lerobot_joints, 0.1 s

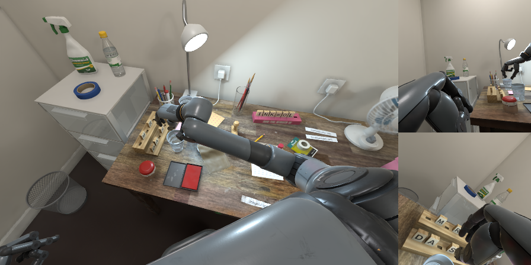R joints 18 37 -37 119 23 -53 18, 566 -60 141, 28 13 -95, 75 60 30, 20, tips 17 28 124, 25 65 125, 6 65 125, -13 40 66. L joints -63 40 10 121 -26 40 87, 296 317 135, 42 -64 -64, -84 -1 -54, 0, tips 24 -44 81, 23 -47 124, 6 -44 75, -13 -40 67. Torso joints 638. Base. Head -22 52. Camera 120 -28 636, 57 -23 -79, -38 -93 0
{"right_j1.pos": 17.8, "right_j2.pos": 37.4, "right_j3.pos": -37.3, "right_j4.pos": 119.0, "right_j5.pos": 22.9, "right_j6.pos": -53.3, "right_j7.pos": 17.9, "right_grip.pos": 21, "right_thumb_x.pos": 16.8, "right_thumb_y.pos": 28.4, "right_thumb_z.pos": 124.0, "right_index_x.pos": 25.2, "right_index_y.pos": 65.3, "right_index_z.pos": 125.1, "right_middle_x.pos": 5.6, "right_middle_y.pos": 64.8, "right_middle_z.pos": 124.8, "right_ring_x.pos": -13.1, "right_ring_y.pos": 40.2, "right_ring_z.pos": 66.4, "left_j1.pos": -63.5, "left_j2.pos": 39.8, "left_j3.pos": 10.2, "left_j4.pos": 120.8, "left_j5.pos": -25.6, "left_j6.pos": 40.1, "left_j7.pos": 87.4, "left_grip.pos": 0, "left_thumb_x.pos": 23.6, "left_thumb_y.pos": -43.6, "left_thumb_z.pos": 80.7, "left_index_x.pos": 23.5, "left_index_y.pos": -47.3, "left_index_z.pos": 123.9, "left_middle_x.pos": 5.6, "left_middle_y.pos": -43.8, "left_middle_z.pos": 75.3, "left_ring_x.pos": -13.1, "left_ring_y.pos": -40.4, "left_ring_z.pos": 66.6, "t1.pos": 638.4, "forward.pos": 0.0, "left.pos": 0.0, "turn_left.pos": 0.0, "pan.pos": -22.0, "tilt.pos": 51.9}

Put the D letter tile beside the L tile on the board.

{"right_j1.pos": 20.3, "right_j2.pos": 35.8, "right_j3.pos": -42.2, "right_j4.pos": 116.4, "right_j5.pos": 24.7, "right_j6.pos": -47.9, "right_j7.pos": 12.2, "right_grip.pos": 22, "right_thumb_x.pos": 16.7, "right_thumb_y.pos": 28.5, "right_thumb_z.pos": 124.0, "right_index_x.pos": 25.6, "right_index_y.pos": 65.3, "right_index_z.pos": 125.1, "right_middle_x.pos": 5.6, "right_middle_y.pos": 65.1, "right_middle_z.pos": 124.7, "right_ring_x.pos": -13.2, "right_ring_y.pos": 40.1, "right_ring_z.pos": 66.5, "left_j1.pos": -63.4, "left_j2.pos": 39.9, "left_j3.pos": 10.2, "left_j4.pos": 120.8, "left_j5.pos": -25.6, "left_j6.pos": 40.1, "left_j7.pos": 87.4, "left_grip.pos": 0, "left_thumb_x.pos": 23.8, "left_thumb_y.pos": -43.8, "left_thumb_z.pos": 80.0, "left_index_x.pos": 23.2, "left_index_y.pos": -47.3, "left_index_z.pos": 123.7, "left_middle_x.pos": 5.6, "left_middle_y.pos": -44.2, "left_middle_z.pos": 75.5, "left_ring_x.pos": -13.1, "left_ring_y.pos": -40.4, "left_ring_z.pos": 66.5, "t1.pos": 638.4, "forward.pos": 0.0, "left.pos": -0.2, "turn_left.pos": 0.0, "pan.pos": -22.0, "tilt.pos": 51.9}
